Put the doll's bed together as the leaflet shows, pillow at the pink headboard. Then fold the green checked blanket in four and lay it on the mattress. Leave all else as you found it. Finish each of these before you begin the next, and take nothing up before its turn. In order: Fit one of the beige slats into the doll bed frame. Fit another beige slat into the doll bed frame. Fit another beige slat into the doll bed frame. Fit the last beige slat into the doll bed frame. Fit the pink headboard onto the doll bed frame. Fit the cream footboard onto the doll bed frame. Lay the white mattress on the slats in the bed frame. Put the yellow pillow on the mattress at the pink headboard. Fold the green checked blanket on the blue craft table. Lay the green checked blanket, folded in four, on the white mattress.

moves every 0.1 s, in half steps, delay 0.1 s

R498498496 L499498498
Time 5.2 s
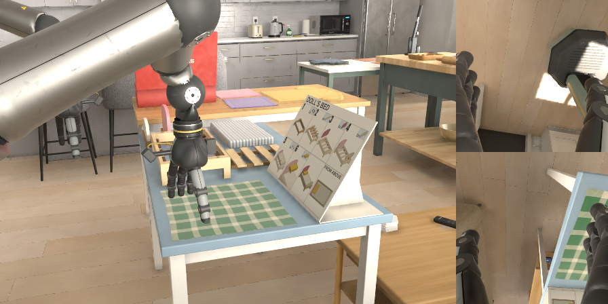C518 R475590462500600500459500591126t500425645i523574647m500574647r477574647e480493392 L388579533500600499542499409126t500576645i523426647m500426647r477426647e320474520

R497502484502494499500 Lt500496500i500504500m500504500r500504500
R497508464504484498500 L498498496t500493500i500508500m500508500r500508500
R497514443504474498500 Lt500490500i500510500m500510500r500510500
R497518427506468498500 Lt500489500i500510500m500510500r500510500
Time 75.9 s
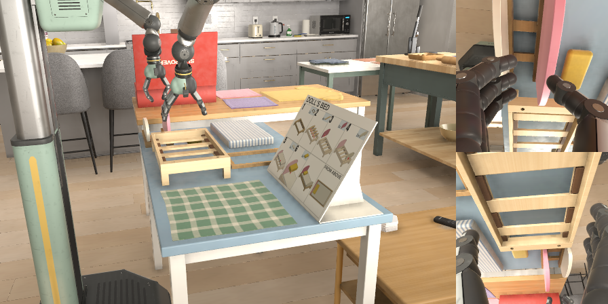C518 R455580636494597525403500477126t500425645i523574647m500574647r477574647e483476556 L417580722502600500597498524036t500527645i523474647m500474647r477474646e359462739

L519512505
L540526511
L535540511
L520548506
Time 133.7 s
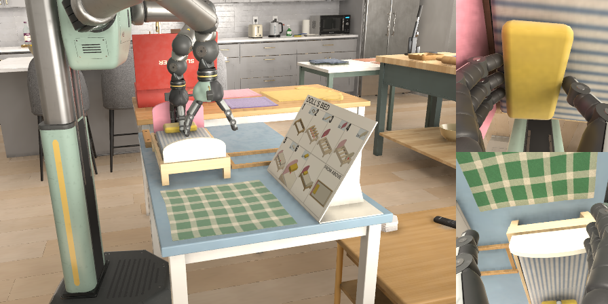C518 R480578571501600501401501484126t500424645i523574647m500573647r477574647e452474511 L446598667498600506523507403069t500546645i523459647m500459647r477459647e471492721

L510446493t500506500i500493500m500493500r500493500
L531440480t500505500
L555442467t500502500
L567444462e500434476
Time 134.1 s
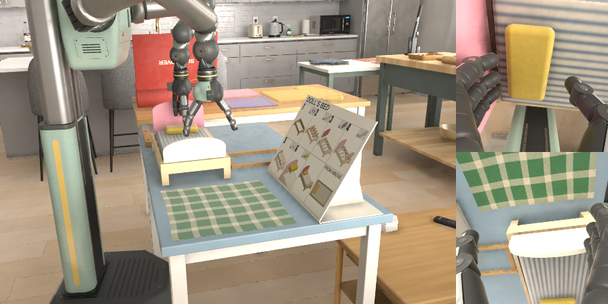C518 R480578571501600501401501484126t500424645i523574647m500573647r477574647e452474511 L453585662498600507523507403080t500550645i523453647m500453647r477453647e471481720

L568444460e498424466
L557452466e497446473
L540464476
L519480489
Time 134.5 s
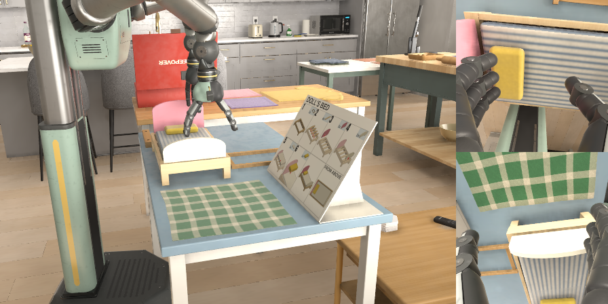C518 R480578571501600501401501484126t500424645i523574647m500573647r477574647e452474511 L466575654498600507523507403080t500550645i523452647m500452647r477452647e471469715

L504494500
hold
hold
hold
hold
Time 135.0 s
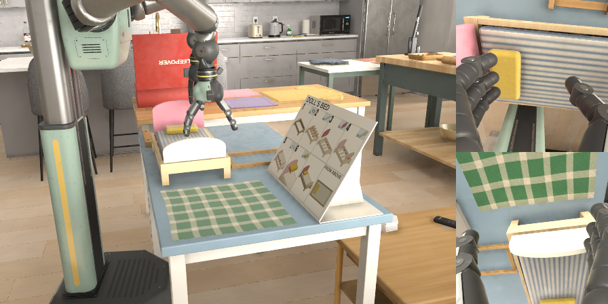C518 R480578571501600501401501484126t500424645i523574647m500573647r477574647e452474511 L467575654498600507523507403080t500550645i523452647m500452647r477452647e471468714

L497500503
hold
L497500503
hold
hold
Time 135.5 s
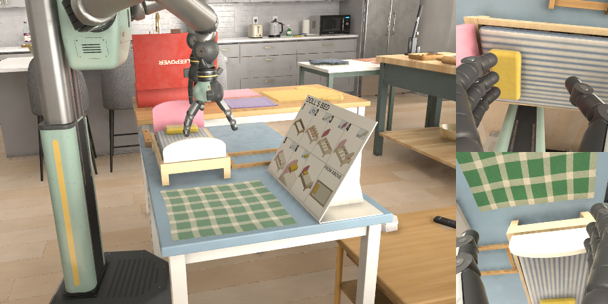C518 R480578571501600501401501484126t500424645i523574647m500573647r477574647e452474511 L467575654498600507523507403080t500550645i523452647m500452647r477452647e471468715

B500500499
B500499493
B499496481
B499493466
B499491454
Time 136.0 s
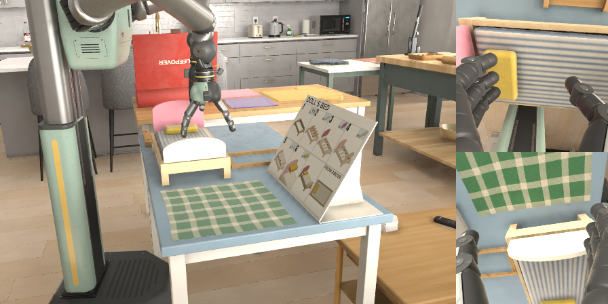C518 R478578566501600500401501488126t500424645i523574647m500573647r477574647e448474508 L467575650498600506519507402080t500550645i523452647m500452647r477452647e473469711

B499489444
B498487436
B497486430
B497486427
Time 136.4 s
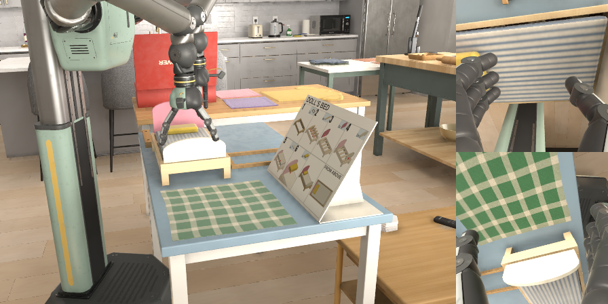C518 R463578543501600500400501506126t500424645i523574647m500573647r477574647e426474493 L468575628499600507501507400080t500550645i523452647m500452647r477452647e484469689

B498486429
B498486431
B498487436
B498489445
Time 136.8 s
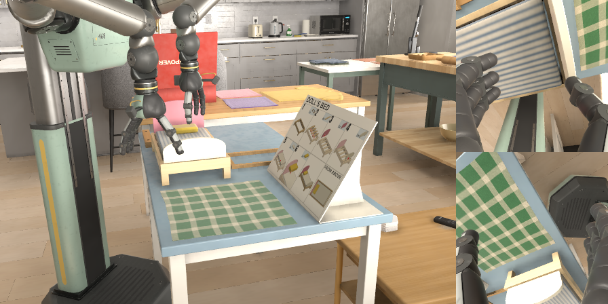C518 R438578518501600500404501529126t500424645i523574647m500573647r477574647e386474477 L463575599501600507478507403080t500550645i523452647m500452647r477452647e493468651

B499492456
L501500506 B499494468
B499497483
hold
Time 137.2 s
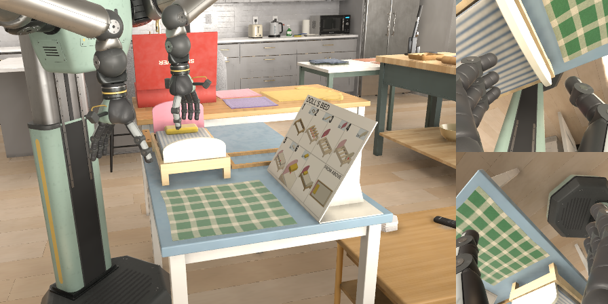C518 R426578510501600500408501538126t500424645i523574647m500573647r477574647e371474474 L459575588502600507468507405080t500550645i523452647m500452647r477452647e494469638

hold
hold
hold
hold
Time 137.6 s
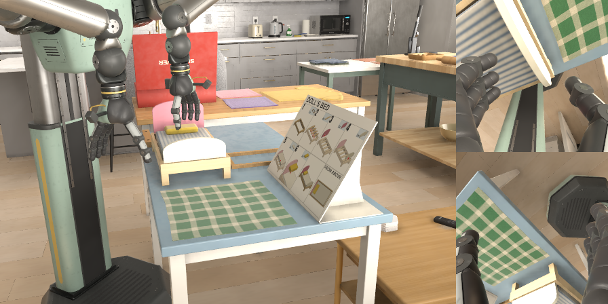C518 R426578510501600500408501538126t500424645i523574647m500573647r477574647e370474474 L459575588502600507468507405080t500550645i523452647m500452647r477452647e494469637

hold
hold
hold
hold
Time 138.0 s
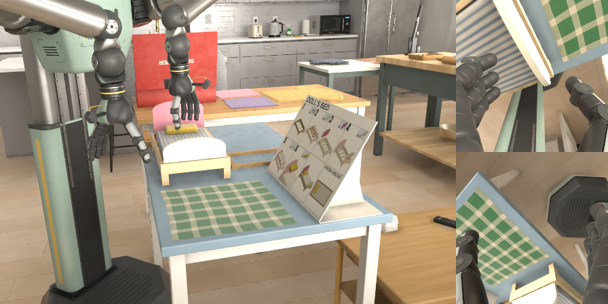C518 R426578510501600500408501539126t500424645i523574647m500573647r477574647e370474474 L459575588502600507468507405080t500550645i523452647m500452647r477452647e494469636

Lt500503501i500492500m500496500r500492500
Lt500511502i500475498m500488501r500474498
Lt500519502i500463493m500480501r500463493
Lt500523499i500457484m500479499r500457484
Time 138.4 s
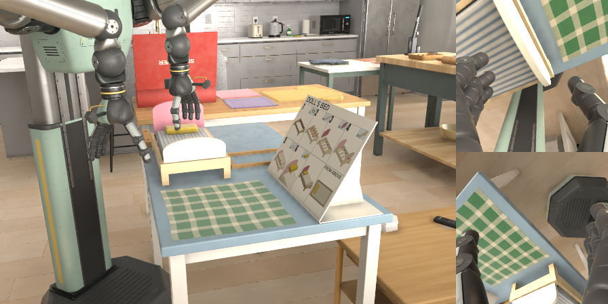C518 R426578510501600500408501538126t500424645i523574647m500573647r477574647e370474474 L459575588502600507468507405094t500556646i523436647m500444648r477436647e494469636

Lt500515498i500471486m500486498r500472486
Lt500508498i500484489m500493499r500484489
Lt500504499i500493494r500493494
hold
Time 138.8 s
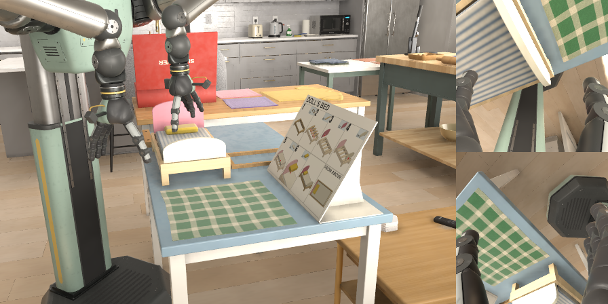C518 R426578510501600500408501538126t500424645i523574647m500573647r477574647e370474474 L459575588502600507468507405126t500574645i523401632m500426646r477401632e494469636

hold
Ri500504498r500504498
Ri500513494r500513494
Ri500519490r500519490
Ri500523486r500523486
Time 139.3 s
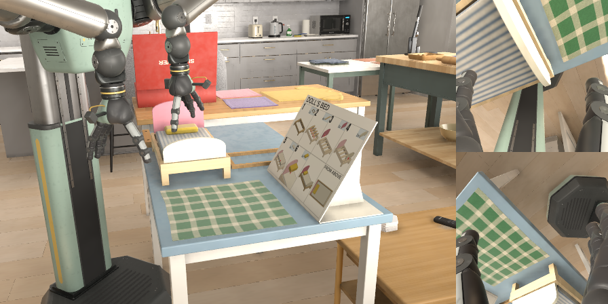C518 R426578510501600500408501538126t500424645i523582643m500573647r477582643e370474474 L459575588502600507468507405126t500576645i523398629m500426647r477398630e494469636

Ri500515489r500515490
Ri500510492r500510492
hold
hold
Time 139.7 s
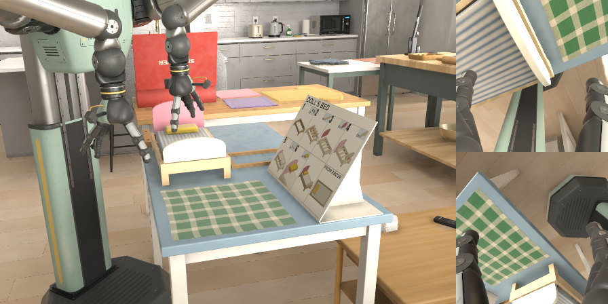C518 R426578510501600500408501538126t500424645i523601630m500573647r477601631e370474474 L459575588502600507468507405126t500576645i523398629m500426647r477398630e494469636

R508502503500498500500t500502500m500499500 L504500498500490500500t500498500m500502500
R519504505500494500500t500505500m500495500 L508502494500478500500t500495500m500505500
R528506505500492500500t500508500m500492500 L512506493498470501500t500492500m500508500
R533508505500492500500t500510500m500490500 L515506489498466501500t500490500m500509500
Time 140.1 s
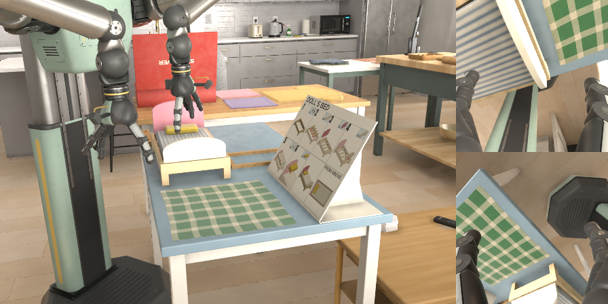C518 R429579510501600500407501536124t500428645i523603629m500570647r477601631e372475474 L460575586501600507479507403125t500572645i523398629m500430647r477398629e494469636

R537510506500490500500t500510500m500490500 L515506489497464499500t500490500m500510500
R542512506500490500500t500509500m500490500 L513504490497464499500t500491500m500510500
R544512507499490498500t500507499m500490499 L515504489498464501500t500493499m500511499
R544512507497488499500t500506499m500489499 L515506489498464501500t500494499m500511499
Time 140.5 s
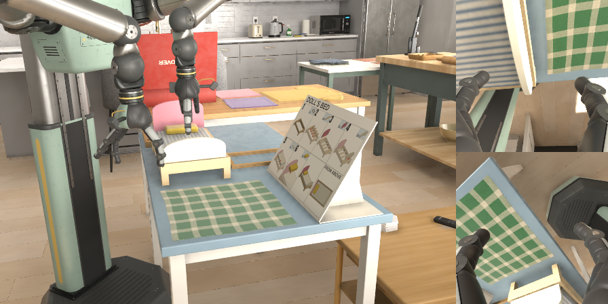C518 R438582510501600501404501529100t500439646i523603629m500557647r477601631e380475476 L463577583499600506506506400101t500561646i523398629m500442647r477398629e495472637

R542512506498488501500t500506500m500489500 L515506489497464499500t500494500m500511500
R544512505500488500500t500507500m500489500 L515506489499464498500t500493500m500511500
R544512505500488500500t500508500m500489500 L514506487500464500500t500492500m500511500
R544512505499490498500t500509500m500489500e544502520 L514506487498464501500t500491500m500511500
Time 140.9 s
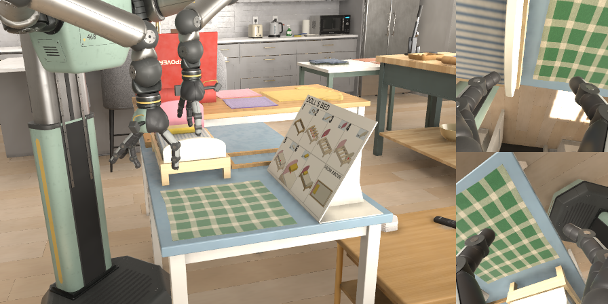C518 R449586511500600500402500519077t500447645i523603629m500542646r477601631e392477480 L467579580498600505537505407078t500553645i523398629m500458646r477398629e496476637

R544512505499490498500t500509499m500488500 L513504490497464499500t500491500m500511500
R544512507500488500500t500509500m500489500 L515504489499464498500t500491500m500512500
R543512508500488500500t500509500m500495500 L515506489499464498500t500491500m500505500
R544512505500488500500t500509500m500496500 L512506488497464499500t500491500m500505500e498506494
